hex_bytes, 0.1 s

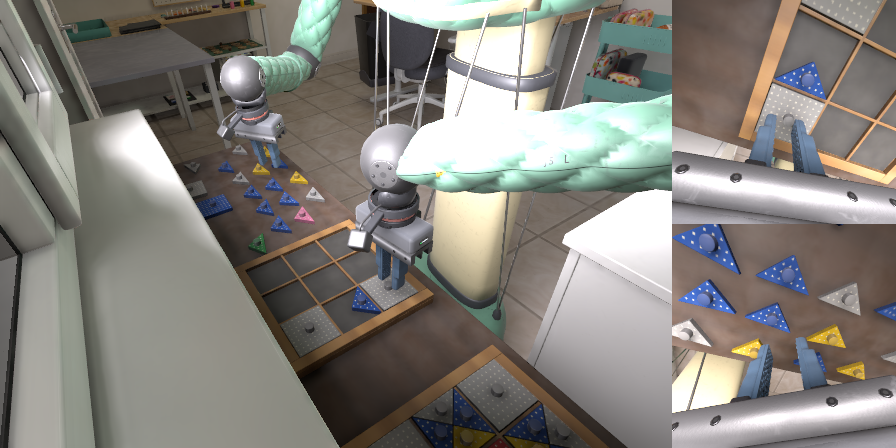R -190 437 843, 7 98 17, -91 -1 42, 29. L 58 449 447, 0 100 0, -65 0 76, 19. Base. Camera 502, -4 60 80, 100 7 0

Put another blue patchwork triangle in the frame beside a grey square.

84C7E48287C37C572FBD78237037817FF7FE84ABDD800800800
